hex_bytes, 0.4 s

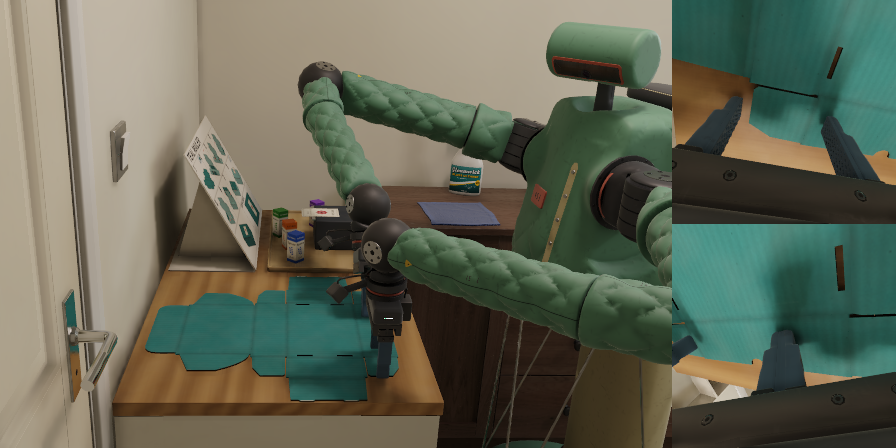R 87 632 1284, 2 90 -43, -6 43 90, 0. L 101 625 1098, 0 100 6, -7 -6 100, 80. Camera 647, 1 33 94, 100 -4 0

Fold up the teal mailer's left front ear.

80780280A800800800FFF80C7FB80680080080045D
